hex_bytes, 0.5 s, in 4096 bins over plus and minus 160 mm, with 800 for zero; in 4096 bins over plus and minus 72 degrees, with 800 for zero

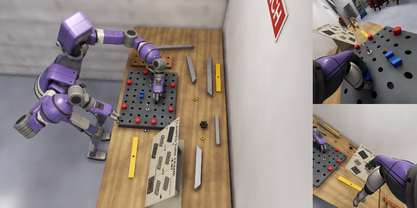R -271 1162 728, 0 100 0, 100 0 -9, 96, tips 15 -12 123, 21 106 124, 4 106 125, -13 107 122. L -35 1469 1084, 0 100 -1, 9 1 100, 39, tips 15 -19 124, 24 -72 125, 6 -72 126, -11 -43 56. Base. Camera 1529, -2 82 57, 100 2 0

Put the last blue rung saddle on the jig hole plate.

8008008008008008000008008008008008008008008008008008008008007F76A980080080077A7FE85180280379E80180A7928037FF80C834800800800
